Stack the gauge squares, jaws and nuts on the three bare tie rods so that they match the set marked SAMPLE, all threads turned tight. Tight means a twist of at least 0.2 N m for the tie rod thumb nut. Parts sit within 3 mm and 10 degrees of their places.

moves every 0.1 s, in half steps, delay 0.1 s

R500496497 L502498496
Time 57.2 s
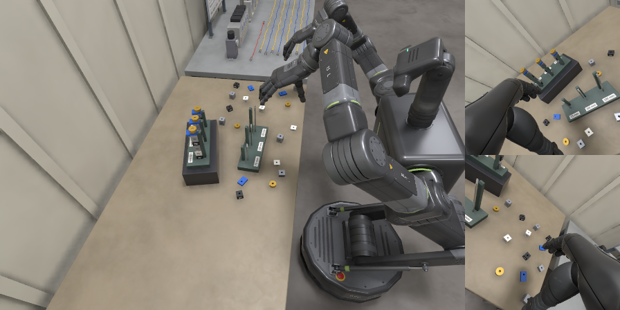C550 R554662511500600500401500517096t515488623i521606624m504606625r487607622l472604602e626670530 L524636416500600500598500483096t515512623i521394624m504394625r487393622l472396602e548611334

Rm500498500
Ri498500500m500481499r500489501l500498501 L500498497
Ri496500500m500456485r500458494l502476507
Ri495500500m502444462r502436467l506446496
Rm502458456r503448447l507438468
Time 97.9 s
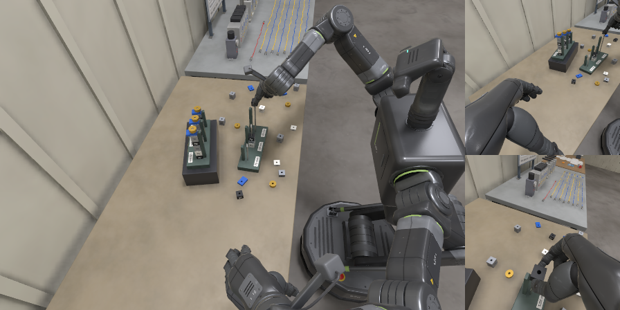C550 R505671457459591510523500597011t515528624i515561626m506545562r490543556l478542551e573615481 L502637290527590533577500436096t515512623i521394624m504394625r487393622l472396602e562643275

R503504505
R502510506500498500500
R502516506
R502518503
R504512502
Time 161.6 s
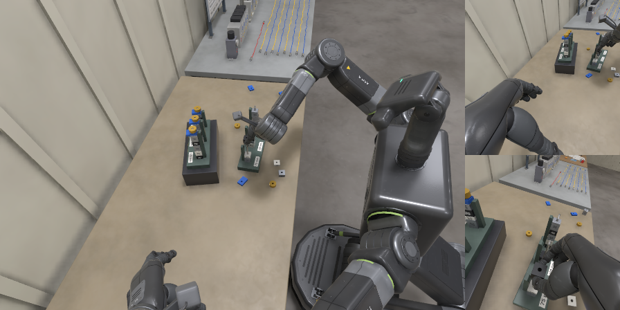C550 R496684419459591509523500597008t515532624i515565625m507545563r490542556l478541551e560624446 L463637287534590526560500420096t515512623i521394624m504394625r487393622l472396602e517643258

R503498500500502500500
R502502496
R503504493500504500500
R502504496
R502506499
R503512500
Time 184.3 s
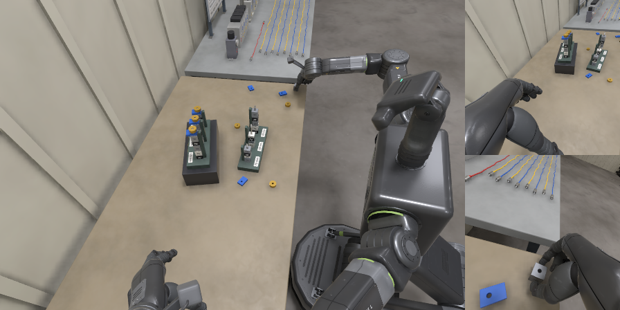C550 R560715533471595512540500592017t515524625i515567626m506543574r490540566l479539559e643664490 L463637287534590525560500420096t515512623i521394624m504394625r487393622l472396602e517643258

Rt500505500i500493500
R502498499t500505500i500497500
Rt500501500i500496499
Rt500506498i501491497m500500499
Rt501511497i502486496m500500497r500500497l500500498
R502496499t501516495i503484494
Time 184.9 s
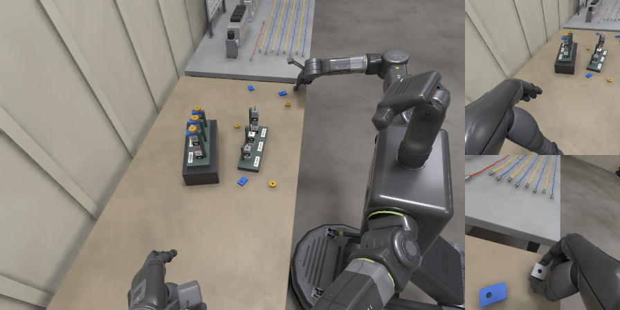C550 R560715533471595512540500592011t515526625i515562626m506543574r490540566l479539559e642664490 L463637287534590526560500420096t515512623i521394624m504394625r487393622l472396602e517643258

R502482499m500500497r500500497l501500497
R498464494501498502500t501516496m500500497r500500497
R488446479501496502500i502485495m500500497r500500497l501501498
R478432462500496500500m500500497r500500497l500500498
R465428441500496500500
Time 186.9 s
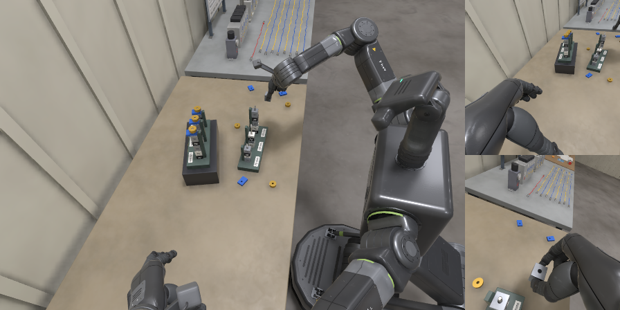C550 R517673465469595509529500596011t516527624i515561626m506545563r490543556l478542551e593623475 L463637287534590526560500420096t515512623i521394624m504394625r487393622l472396602e517643258

R448482414500496500500e438462427
R449488416498496501500e442470426
R456502425498496501500e447488440
R466522443500496500500
R482528468500496500500
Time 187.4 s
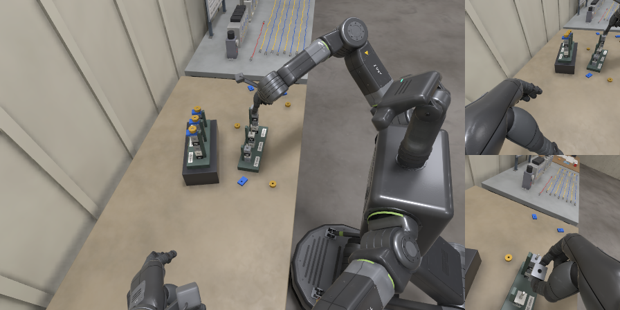C550 R503670442469595508526500597010t516527624i515561626m506545563r490543556l478542551e576615456 L463637286534590526560500420096t515512623i521394624m504394625r487393622l472396602e517643258

R496526491500496503500
R503516500
hold
hold
hold
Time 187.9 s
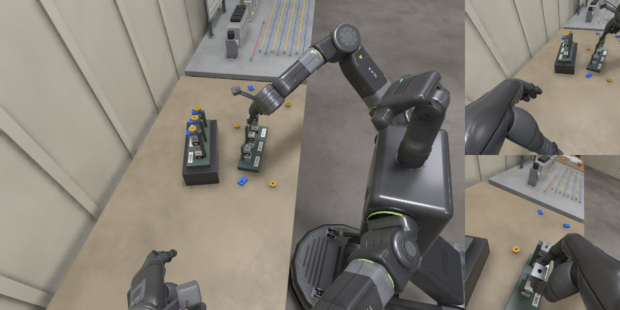C550 R500676438468595508524500597010t516527624i515561626m506545563r490543556l478542551e572617454 L463637287534591525560500420096t515512623i521394624m504394625r487393622l472396602e517643258

hold
hold
R505496504t501515496
hold
hold
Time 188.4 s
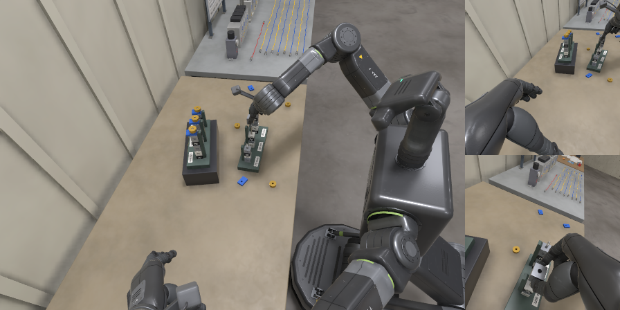C550 R500676438468595508524500597011t516527624i515561626m506545563r490543556l478542551e572617454 L463637287534590526560500420096t515512623i521394624m504394625r487393622l472396602e517643258

R504498502
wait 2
R504504502500496500500
R504512502500494500500
R504518502500496500500
R504518502
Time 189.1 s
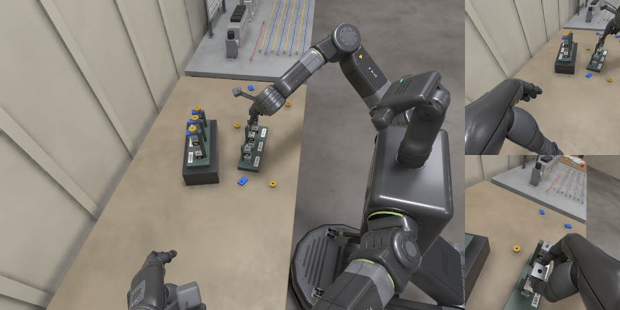C550 R500678438468595507521500598011t516527624i515561626m506545563r490543556l478542551e572618455 L463637287534590526560500420096t515512623i521394624m504394625r487393622l472396602e517643258

R503512500
hold
hold
hold
R503514500
R503532500
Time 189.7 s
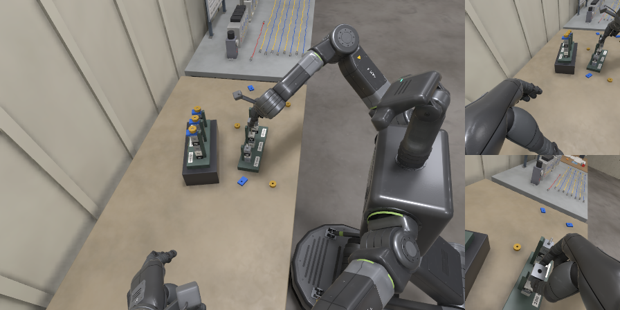C550 R500680438468595507521500598011t516527624i515561626m506545563r490543556l478542551e572619456 L463637287534590526560500420096t515512623i521394624m504394625r487393622l472396602e517643258

R504542502
R504540502
R503530500
R503520500
R503508500
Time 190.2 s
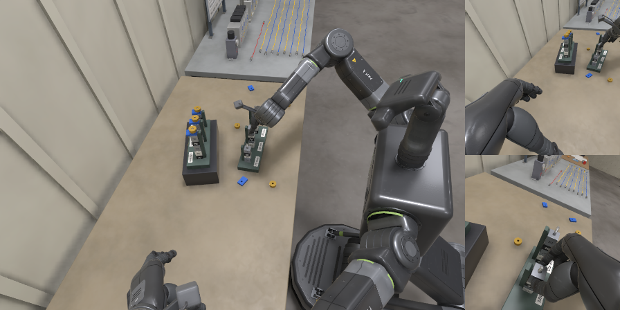C550 R500690438468595507521500598011t515527624i515561626m506545563r490543556l478542551e569623457 L463637287534590526560500420096t515512623i521394624m504394625r487393622l472396602e517643258

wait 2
Rt500508498i501492498
Rt500501500i500499500
R503496500t500499500i500501500
R503492500t500498500i500501500
R504484502t500498500i500502500
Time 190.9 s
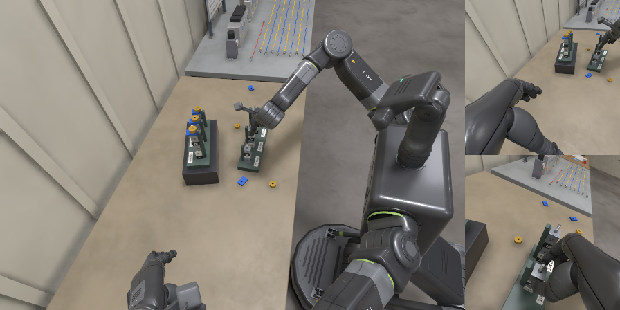C550 R500692438468595507521500598013t515526625i515562626m506545563r490543556l478542551e568623457 L463637287534590526560500420096t515512623i521394624m504394625r487393622l472396602e517643258

R504472502t500497500i499502500
R501456502t500493500i500510499m500498503r500498503l500499503
R501442502t500492500i500511499m500497505r500499503e516474491
R503436500t500495500m500500506r500498506l501498506e517472490
R503438500t500499500m500500506l500499503e516476491
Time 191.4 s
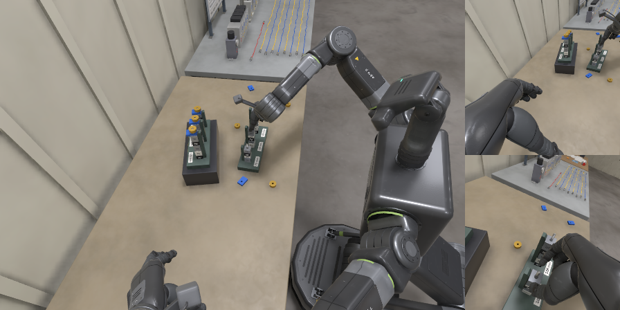C550 R500683438468595507521500598022t515520625i515571625m506543566r490542558l478541553e571619456 L463637287534590526560500420096t515512623i521394624m504394625r487393622l472396602e517643258

R503462500m500501506l500500503
R503486500m500500505r500500502l500500502
Rr500500502
Rr500500502
Rr500500502l501500501
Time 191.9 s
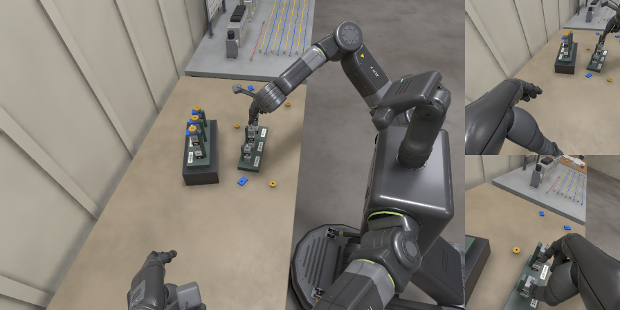C550 R500674438468595507521500598026t515518625i515575625m506543574r490541564l478540558e573616455 L463637287534590526560500420096t515512623i521394624m504394625r487393622l472396602e517643258

R504498502t500497500i500505501
Rt500488501i500515501r500499501
Rt500477500i500523500r500499501l500499501
Rt500474498i500523498
Rt500480497i500516497
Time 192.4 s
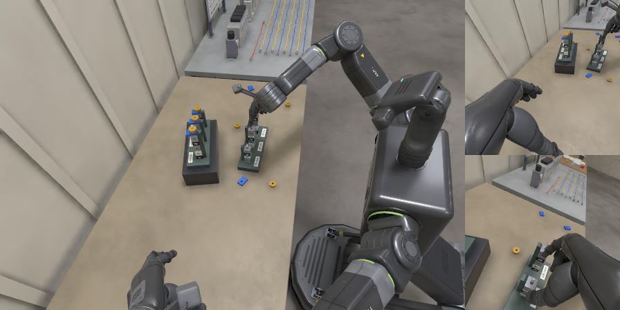C550 R500674438468595507521500598051t515503626i515594626m506543574r490540566l479539559e573616455 L463637287534590526560500420096t515512623i521394624m504394625r487393622l472396602e517643258

hold
hold
hold
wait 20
R490490514499498498500t500510502i500490502
R476486532499494498500t500515502i500484501
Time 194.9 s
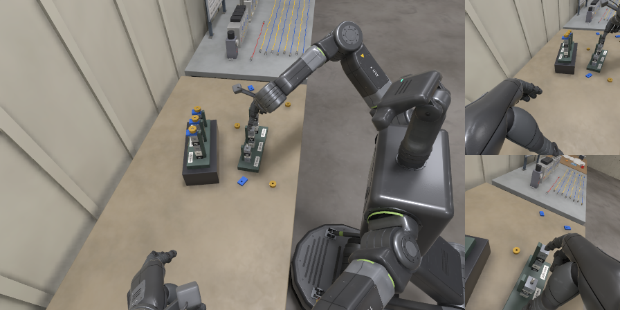C550 R500674438468595507521500598072t515488623i515605623m506543574r490540566l478539559e573616455 L463637287534590526560500420096t515512623i521394624m504394625r487393622l472396602e517643258

R470498558499490498500t500516499i500483495
R474516580499488496500t500512494i500487489
R477528595499488496500t500511487i501488483
R482534602500486497500t501511484i501491488
R487538603500486497500t501508489i501496493
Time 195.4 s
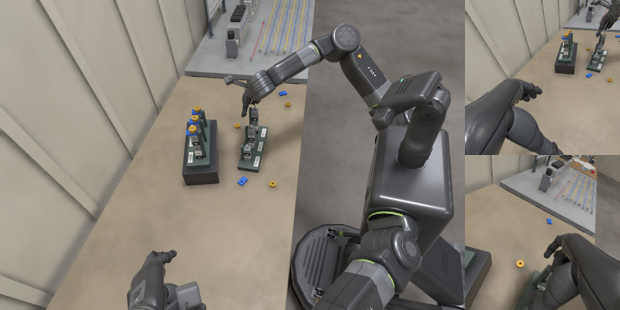C550 R493676455472596503512501599039t515508619i515581614m506543574r490540566l478539559e575622462 L463637287534590526560500420096t515512623i521394624m504394625r487393622l472396602e517643258

R492540602500486497500t500506494i500498499
R494542602500486497500t500502499i500499500e518532536
R497544603501486494500t500504499i501495499m500500498r500501498l501501498
R502542602501488494500t500501499i500499500m499500500r500501500l501500500
R504544603500488497500m500500501
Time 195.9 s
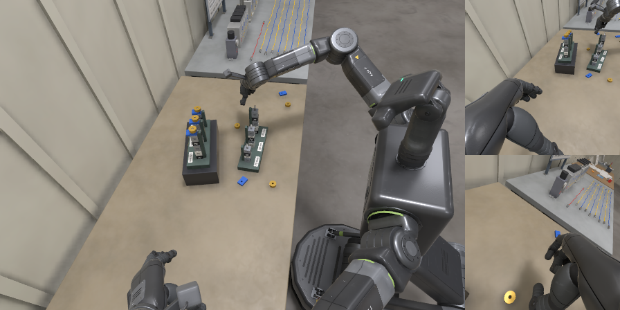C550 R491688483476597499499500600027t516518607i516575607m506543574r490540566l479539559e580631473 L463637287534590526560500420096t515512623i521394624m504394625r487393622l472396602e517643258

R506544601500486497500m500500501r500500501
R509544602500486497500i500501500e515552531
R511544601500488497500e514552527
R515546600502488496500
R519544599502486496500
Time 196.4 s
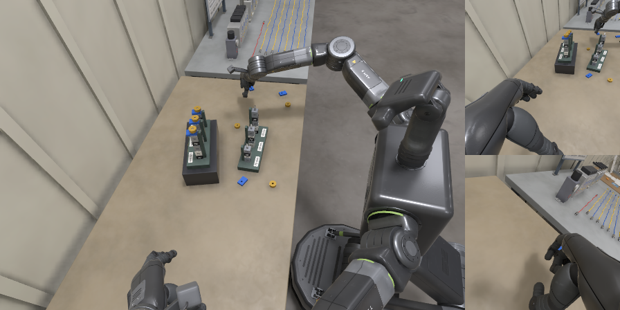C550 R492701510481598496486501599026t516518606i516575608m506543574r490541566l479539559e584644481 L463637287534590526560500420096t515512623i521394624m504394625r487393622l472396602e517643258

R523544597500486497500
R528540591502486499500
R530534577503488498500
R532524558502490496500
R528516536500490497500
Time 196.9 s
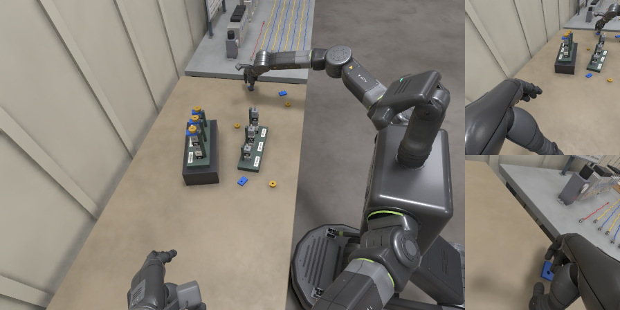C550 R499713535485599496474501597026t516518606i516575607m506543574r490541566l479539559e587654485 L463637287534590526560500420096t515512623i521394624m504394625r487393622l472396602e517643258

R519506516
R508500504
hold
hold
hold
hold
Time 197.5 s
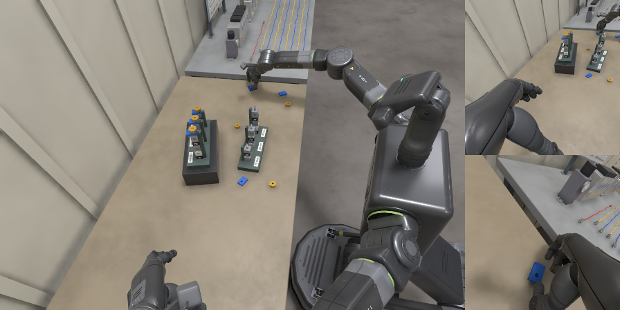C550 R503715540487599495470501595026t516518606i516575607m506543574r490541566l479539559e589656486 L463637287534590526560500420096t515512623i521394624m504394625r487393622l472396602e517643258

R502498499
hold
hold
R502498499
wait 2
R501510502
R502524503
R502530503
R502526503
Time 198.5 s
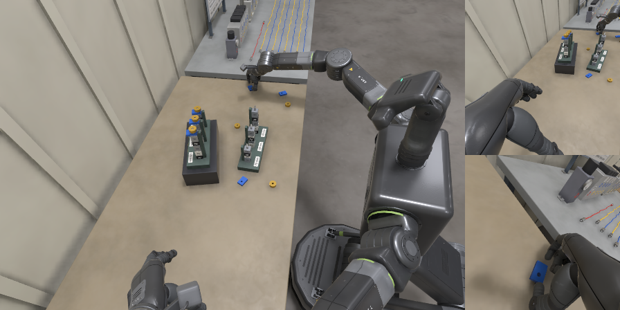C550 R503718540487599495470501595026t516518606i516575607m506543574r490541566l479539559e588657486 L463637287534590526560500420096t515512623i521394624m504394625r487393622l472396602e517643258

R503514500
hold
hold
Rt501503500i500497500
Rt501505500i500495500
hold
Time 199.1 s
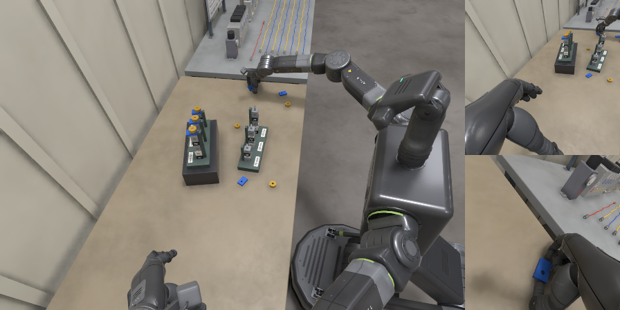C550 R503722540487599495470501595026t516519606i516575607m506543574r490541566l479539559e588659486 L463637287534590526560500420096t515512623i521394624m504394625r487393622l472396602e517643258

Ri500495500
Rt500498500i500499500
Rt500499499i501498499m500500499r500500499
Rt500502499i501496498m500500497r500500497l500500498
Rt500505499i501495498l500500497
Rm500500497r500500497
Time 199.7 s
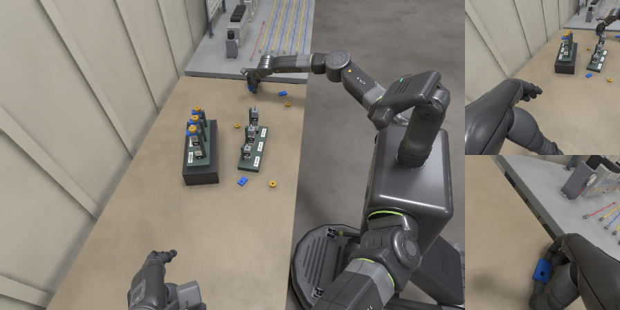C550 R503722540487599495470501595021t517521606i517570607m506543573r490541565l479539559e588659486 L463637287534590526560500420096t515512623i521394624m504394625r487393622l472396602e517643258

Rt500506499i500494499m500500497r500500497l501500497
Rm500500497r500500497
Rm500500497r500500497l501501498
Rt501506498i501493498m500500497r500500497l500500498
Rm500500497l500500498
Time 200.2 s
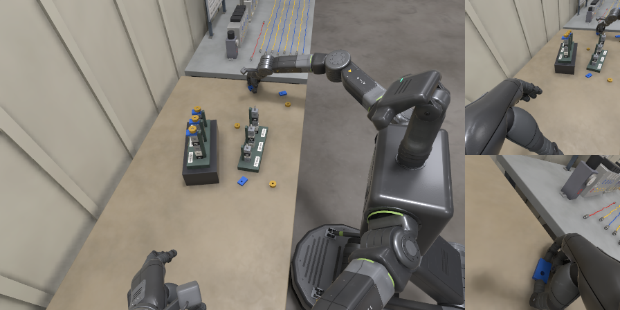C550 R503722540487599495470501595019t517523607i517569608m506544568r490540561l479539555e588659486 L463637287534590526560500420096t515512623i521394624m504394625r487393622l472396602e517643258

R503498500501502502500m500500497r500501497l500500498
R502494499501506502500
R503488498500512500500m500501498l500501499
R504484495500522500500
R507486493500530500500m500501498r499501499l500501499
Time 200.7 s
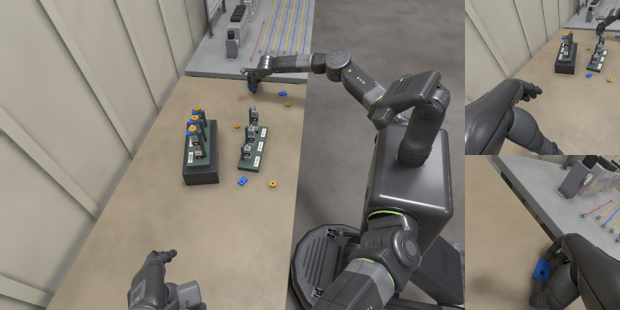C550 R503721540486599496474500597019t517523607i517569608m506544564r491541557l479540552e587658486 L463637287534590525560500420096t515512623i521394624m504394625r487393622l472396602e517643258

R510490490500534500500
R512492489500534500500
R512494489500534500500r500501499l500501500
R511496487499534498500
R511498487500534497500
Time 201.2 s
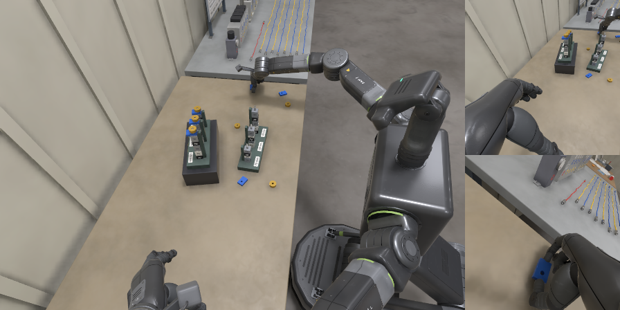C550 R505719538485599501505500600019t517523607i517570608m506545562r490542556l478541551e584656484 L463637287534590526560500420096t515512623i521394624m504394625r487393622l472396602e517643258

R512498489502534499500
R512498489500534500500
R512500489500534500500
R512502489500532500500
R512504489499534498500
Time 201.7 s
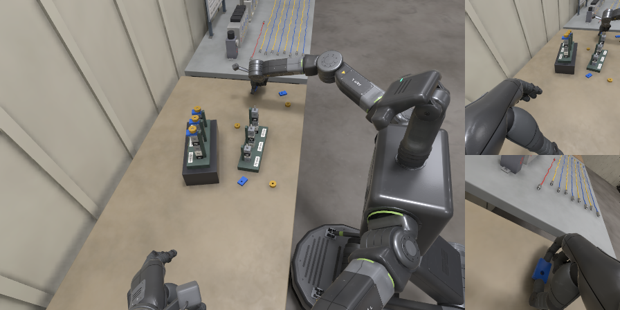C550 R507719535487599506536500593019t517523607i517570608m506545562r490543556l478542551e578656481 L463637287534590526560500420096t515512623i521394624m504394625r487393622l472396602e517643258

R510506490497534500500
R506508491500532500500
R505508497500530500500
R503510498500524500500
R504504499500514500500
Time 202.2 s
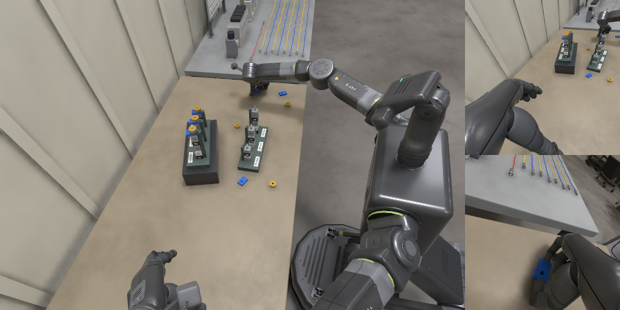C550 R509721533489599509563500578019t517523607i517570608m506545562r490543556l478542551e569660475 L463637287534590526560500420096t515512623i521394624m504394625r487393622l472396602e517643258

R504500499
hold
hold
R503498500t499504499i501494498
Rt500501500i501498500
R503496500t500499500i500501500
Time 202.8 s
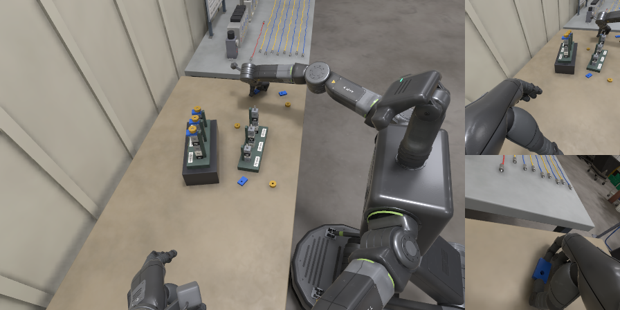C550 R509722533490599509568500574019t517523607i517570608m506545562r490543556l478542551e567662473 L463637287534590526560500420096t515512623i521394624m504394625r487393622l472396602e517643258

hold
R503496500
R503494500
R503496500500494500500
R503498500500486500500
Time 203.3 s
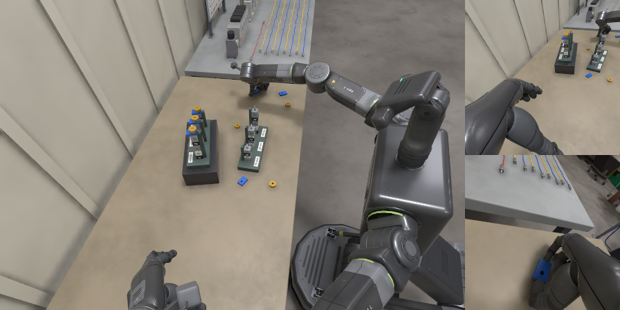C550 R509721533490599509567500574021t517522607i517571608m506545562r490543556l478542551e567662473 L463637287534590526560500420096t515512623i521394624m504394625r487393622l472396602e517643258

R504494502500476500500
R504492502500468500500
R503492500500462500500
R503492500498462501500
R503490500500464503500
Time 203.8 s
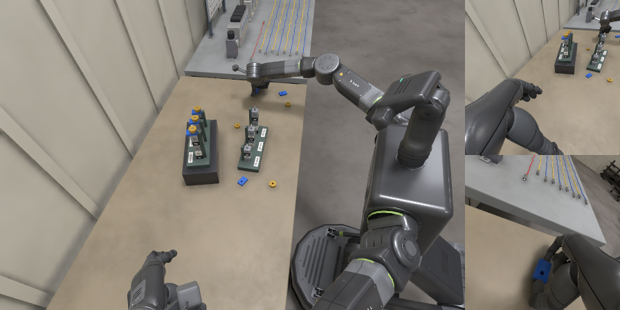C550 R509720533488599506545500590021t517522607i517571608m506545562r490543556l478542551e576657479 L463637287534590526560500420096t515512623i521394624m504394625r487393622l472396602e517643258

R503492500501464502500t500499499
R503492500500462500500i500499499
R503492500500462500500
R502490503498464501500t500501501i500501500m500499503r500499502l500499501
R502492503498464501500m500499506r500499504l501497503
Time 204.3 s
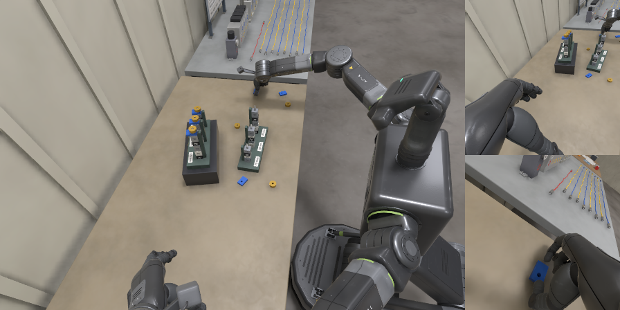C550 R509718533487599502511500599022t517521606i517570607m506545562r490543556l478542551e587654485 L463637287534590526560500420096t515512623i521394624m504394625r487393622l472396602e517643258

R503490500500462500500m500500507r500497505l501498505
R503492500500462500500t499501500m500500506r500499506l500499503
R503492500500464500500m500500506l500500502
R503492500500464503500r500500504l500500502
R502490499500462503500m500500503r500500502
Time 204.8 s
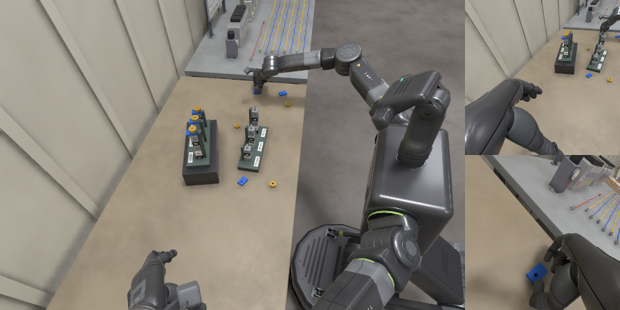C550 R509716533487599497476500597020t517522607i517572608m506544572r490540563l478539556e596654489 L463637287534590526560500420096t515512623i521394624m504394625r487393622l472396602e517643258

R503492500500462500500r500500502
R501492502500464500500l501500502
R501492502500464500500r500500501
R502492499500462500500
R500494497498464501500l500500501
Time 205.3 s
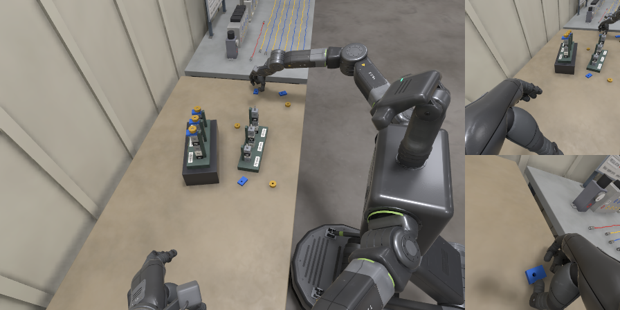C550 R509715533489599492444500583020t517522607i517572608m506544574r490540566l479539559e603656491 L463637287534590526560500420096t515512623i521394624m504394625r487393622l472396602e517643258

R500498497498468501500
R502500496501474502500
R502500499501484502500
hold
R502498499
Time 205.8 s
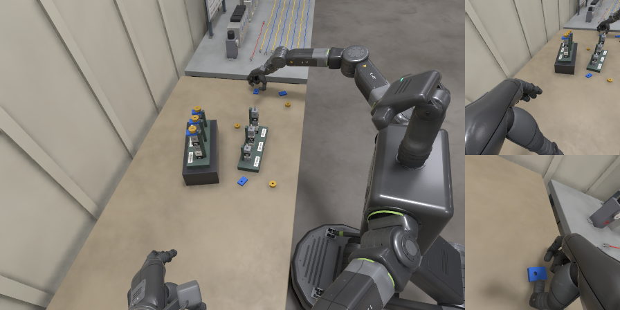C550 R509715532490599490426500567020t517523607i517572608m506544574r490540566l479539559e605658492 L463637287534590526560500420096t515512623i521394624m504394625r487393622l472396602e517643258

hold
R504494499
R518480497
R531462495
R539450496
R541448495
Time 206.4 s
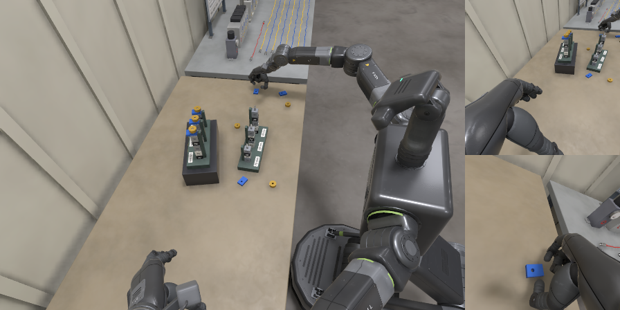C550 R512711532490599490426500567020t517523607i517572608m506544574r490540566l479539559e609657492 L463637287534590525560500420096t515512623i521394624m504394625r487393622l472396602e517643258

R534456496
R525466497
R513480498
hold
hold
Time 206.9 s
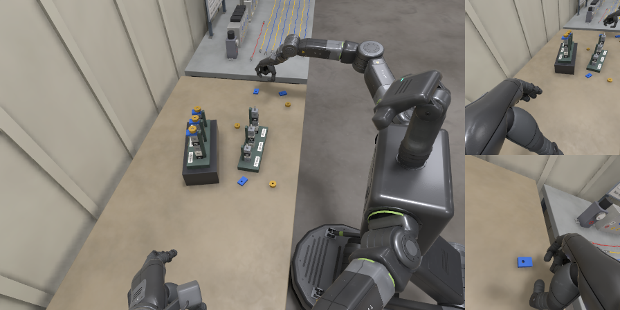C550 R520701531490599490426500568020t517523607i517572608m506544574r490540566l479539559e617655493 L463637287534590526560500420096t515512623i521394624m504394625r487393622l472396602e517643258

hold
R497504500500506500500t499496500i499504500
R493510500500514500500
R491512501500522500500t500496500
R491512501500530500500i500501500e482490498
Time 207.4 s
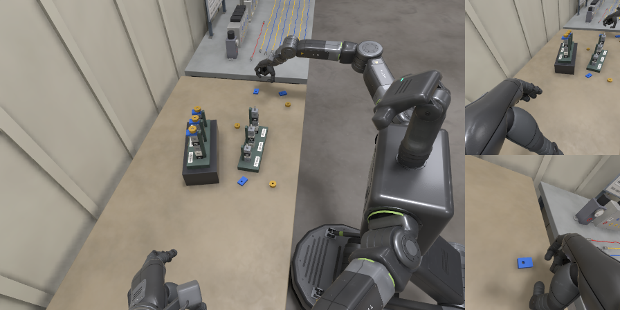C550 R518702531490599490431500573025t516519607i516575608m506544574r490540566l479539559e616655492 L463637287534590525560500420096t515512623i521394624m504394625r487393622l472396602e517643258

R491512501500534500500e478486496
R488510501500534500500
R490512500502532499500
R491514501502534499500
R491514501500534500500
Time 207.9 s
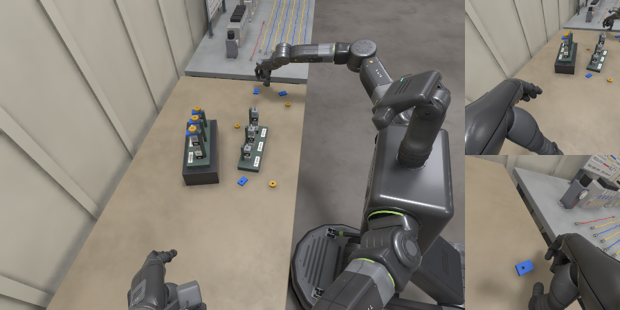C550 R515706532488599494457500590027t516518607i516575608m506544574r490540566l479539559e610653492 L463637287534590526560500420096t515512623i521394624m504394625r487393622l472396602e517643258

R491512501500534500500
R490510500500534500500
R490510500500534500500
R490512500500532500500
R491512501500534500500
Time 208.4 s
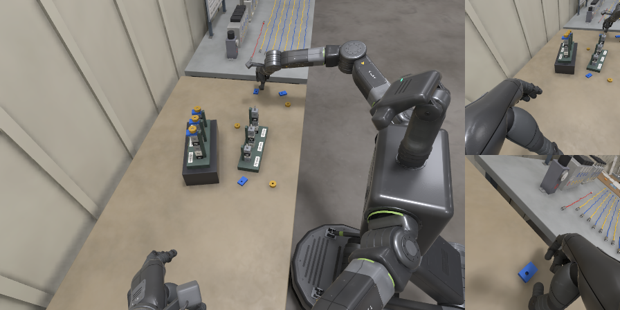C550 R512710532486599498488500599027t516518607i516575608m506544574r490540566l479539559e600652489 L463637287534590526560500420096t515512623i521394624m504394625r487393622l472396602e517643258

R491512501500534500500
R490512500502532499500
R490512500502530499500
R491512501500524500500
R496506501500514500500
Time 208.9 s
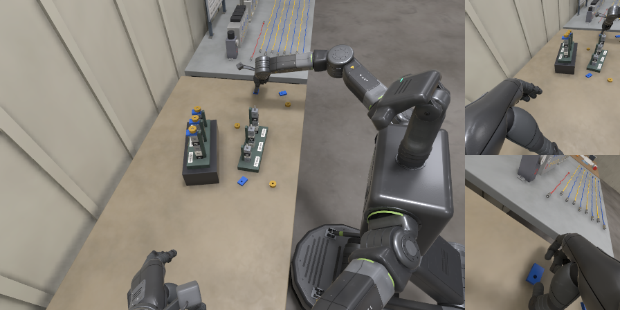C550 R509714533487599503518500598027t516518607i516575608m506544574r490540566l479539559e588654486 L463637287534590526560500420096t515512623i521394624m504394625r487393622l472396602e517643258

hold
hold
hold
hold
R504512502
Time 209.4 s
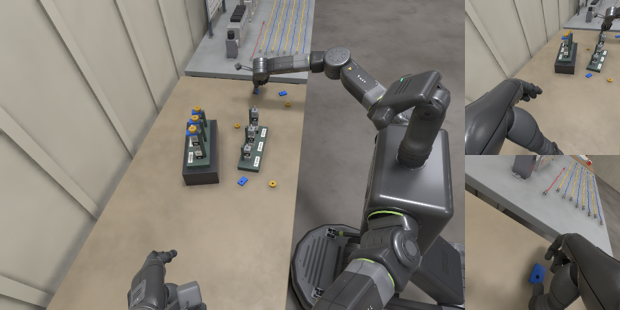C550 R508715533487599503521500598027t516518607i516575608m506544574r490540566l479539559e585654484 L463637287534590526560500420096t515512623i521394624m504394625r487393622l472396602e517643258

R507526503
R507532503498498501500
R506528501
R504516502
R503504500
